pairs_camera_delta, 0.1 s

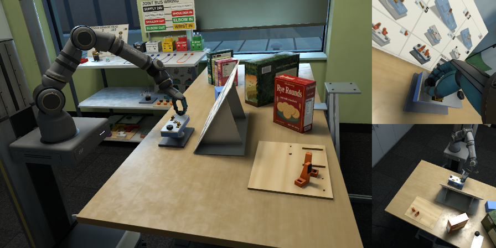R -27 -54 1310, 9 91 41, 76 21 -61, 19, tips 13 24 104, 21 55 105, 6 55 105. Base. Camera 586, -9 -91 -41

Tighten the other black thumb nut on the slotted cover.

position x=+0 y=+0 z=+1 rotation rx=+2.9 ry=+29.0 rz=+13.2 grip=-15 thumb thumb_x=+3 thumb_y=+14 thumb_z=-4 index index_x=-2 index_y=-9 index_z=-3 middle middle_x=+0 middle_y=-5 middle_z=-2 | base forward=+0 left=+0 turn_left=+0.0
